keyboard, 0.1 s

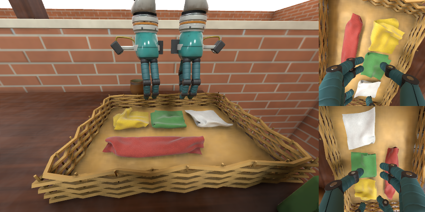R 76 114 305, 0 100 0, 4 0 -100, 36, tips 0 -27 146, 12 26 147, -12 26 147. L -33 116 307, 0 100 0, -25 0 97, 36, tips 0 27 145, 12 -26 146, -12 -26 147. Base. Head 0 29. Camera 260, 0 48 88, 100 0 0

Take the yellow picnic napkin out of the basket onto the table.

L> a4 f1 w3 q4
